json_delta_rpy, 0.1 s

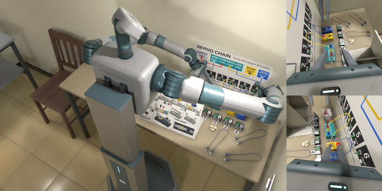R 556 -484 169, 19 60 -78, 96 -29 1, 24. L 522 -262 207, 1 -56 -83, -100 0 -1, 60. Base. Camera -666 -628 1528, 52 40 -75, 53 -84 -8

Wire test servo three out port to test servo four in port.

{"right": {"position": {"x": -3.7, "y": -2.4, "z": 2.4}, "rotation": {"roll": -2.2, "pitch": 0.9, "yaw": -3.3}, "grip": 0.19}, "left": {"position": {"x": -3.3, "y": 0.9, "z": 1.1}, "grip": 0.48}}
